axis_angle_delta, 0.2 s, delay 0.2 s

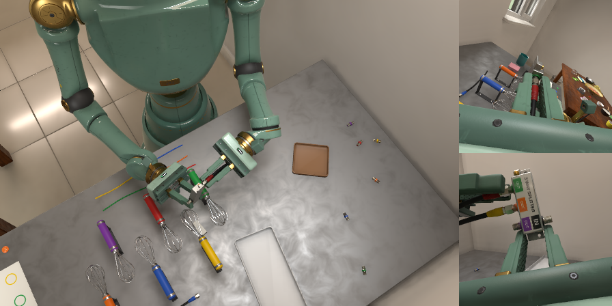R 530 14 231, 72 62 31, 60 -78 17, 25. L 509 57 297, 55 -84 -2, -79 -53 30, 12. Base. Camera 896 43 1337, -40 7 -92, 19 98 0

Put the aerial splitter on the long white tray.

right position: 0.0 0.0 -0.1; rotation: -0.54 0.84 -0.08 0.4; gripper: 0.0
left position: -0.5 -0.5 0.1; rotation: 0.59 -0.79 0.18 52.4; gripper: 0.7
